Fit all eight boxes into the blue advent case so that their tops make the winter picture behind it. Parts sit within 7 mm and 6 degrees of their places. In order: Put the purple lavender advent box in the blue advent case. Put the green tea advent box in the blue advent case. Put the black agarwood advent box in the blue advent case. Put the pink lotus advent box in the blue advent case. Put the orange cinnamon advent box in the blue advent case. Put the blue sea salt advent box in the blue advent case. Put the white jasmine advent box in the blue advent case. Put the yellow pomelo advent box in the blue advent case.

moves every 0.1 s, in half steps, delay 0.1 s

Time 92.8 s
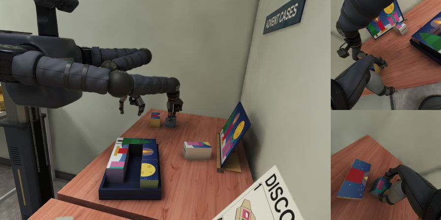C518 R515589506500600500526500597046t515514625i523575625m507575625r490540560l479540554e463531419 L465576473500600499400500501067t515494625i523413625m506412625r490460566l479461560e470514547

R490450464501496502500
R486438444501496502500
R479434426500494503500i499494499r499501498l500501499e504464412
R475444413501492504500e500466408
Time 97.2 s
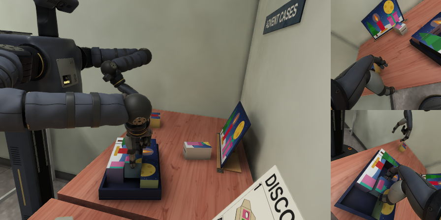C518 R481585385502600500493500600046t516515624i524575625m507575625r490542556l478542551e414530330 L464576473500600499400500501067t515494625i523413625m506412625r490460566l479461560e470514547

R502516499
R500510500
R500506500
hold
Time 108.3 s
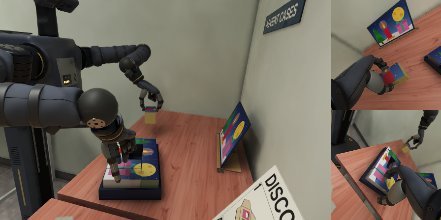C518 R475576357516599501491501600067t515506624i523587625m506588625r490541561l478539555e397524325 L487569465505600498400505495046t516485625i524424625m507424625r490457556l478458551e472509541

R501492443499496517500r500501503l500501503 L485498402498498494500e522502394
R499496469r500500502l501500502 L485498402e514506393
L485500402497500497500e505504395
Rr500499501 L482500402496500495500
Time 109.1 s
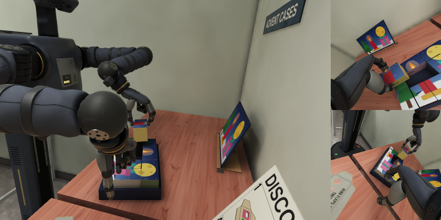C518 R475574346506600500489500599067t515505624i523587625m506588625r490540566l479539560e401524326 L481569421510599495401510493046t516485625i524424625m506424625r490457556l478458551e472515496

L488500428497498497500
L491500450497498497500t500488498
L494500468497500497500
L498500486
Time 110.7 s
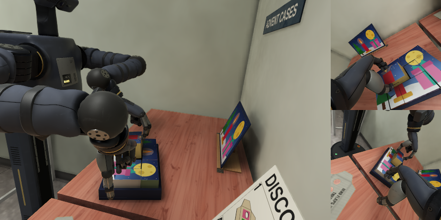C518 R475574346506600500489500599067t515505624i523587625m506588625r490540566l479539560e401524326 L479575405505600499400505493046t515485624i524424625m507424625r490457556l478458551e468523483

L505526496
L502528499
L500524500498500501500e498526501
L498518501e498528501
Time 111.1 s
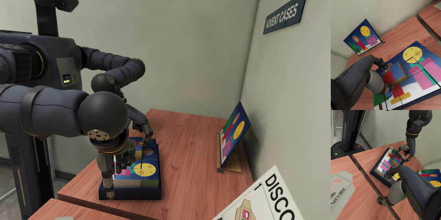C518 R475574346506600500489500599067t515505624i523587625m506588625r490540566l479539560e401524326 L480581404501600501400501493046t515485624i524424625m507424625r490457556l478458551e467528482

L501514502500500500500e498520501
L500508500e498512501
L498504501
L498502501
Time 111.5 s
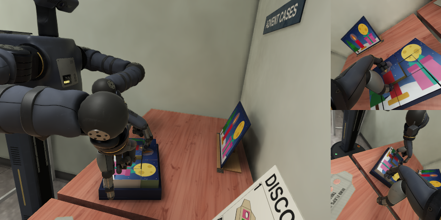C518 R475574346506600500489500599067t515505624i523587625m506588625r490540566l478539560e401524326 L480584404501600501400501493046t515485624i524424625m507424625r490457556l478458551e467531482

hold
hold
hold
Lt500494499i500503499m500503499
Lt499500500i500501500m500501500
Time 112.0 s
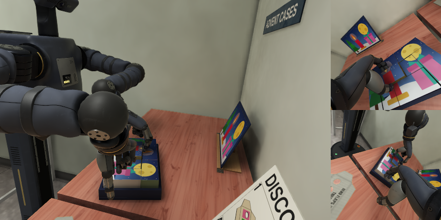C518 R475574346506600500489500599067t515505624i523587625m506588625r490540566l479539560e401524326 L480584404501600501400501493046t515485624i524424625m507424625r490457556l478458551e467531482

L500494500t500501500i500498500m500498500
L500488500t500502500i500497500m500497500
L498472501t500503500i500496500m500496500
L500452506t500507500i500492500m500492500r500501502l500501501
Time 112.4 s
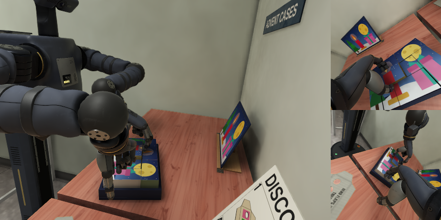C518 R475574346506600500489500599067t515505624i523587625m506588625r490540566l479539560e401524326 L480582404501600501400501493051t515487624i524422625m507422625r490457556l478458551e467530482

L504438529t500507500i500491500m500491500r500503503l501503503e515462524
L507434554r500502506l500501504e525440547
Re500502500 L508434577t500502500r500501504l500501503e528424569
L508440586l501501505e524430580
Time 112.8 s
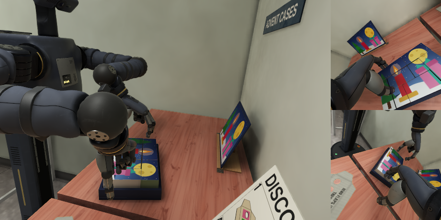C518 R475574346506600501489500599067t515505624i523587625m506588625r490540566l479539560e401524326 L481569412501600500400501493067t515494624i524413625m507413625r490460561l478460554e472517492

L507462573r500500502e516458568
L506484553r500500502l501500504e509472550
L502496527r500500502l500500502e502478524
L501498507r500500502e500490506
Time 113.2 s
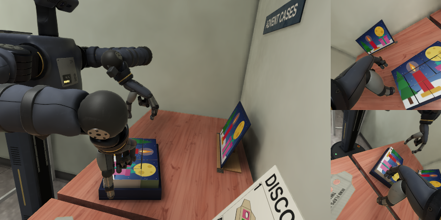C518 R475574347506600500489500599067t515505624i523587625m506588625r490540566l479539560e401524326 L482562427501600500400501493068t515495624i524412625m507412625r490460563l479461559e474510504

Lr500500502
R500500500 Lr500500502
hold
hold
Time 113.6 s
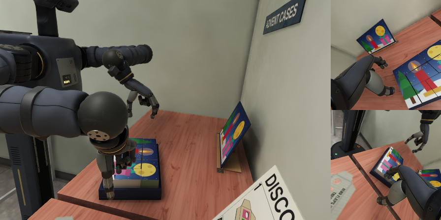C518 R475574346506600500489500599067t515505624i523587625m506588625r490540566l479539560e401524326 L482561427501600500400501493068t515495624i524412625m507412625r490460566l479461560e474509504

hold
hold
hold
hold
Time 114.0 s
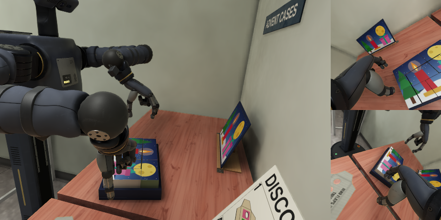C518 R475574346506600500489500599067t515505624i523587625m506588625r490540566l479539560e401524326 L482561427501600501400501493068t515495624i524412625m507412625r490460566l479461560e474509504

hold
hold
hold
hold
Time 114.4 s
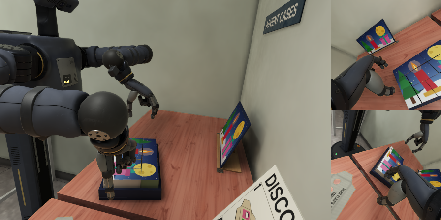C518 R475574346506600500489500599067t515505624i523587625m506588625r490540566l479539560e401524326 L482561427501600501400501493068t515495624i524412625m507412625r490460566l479461560e474510504

done
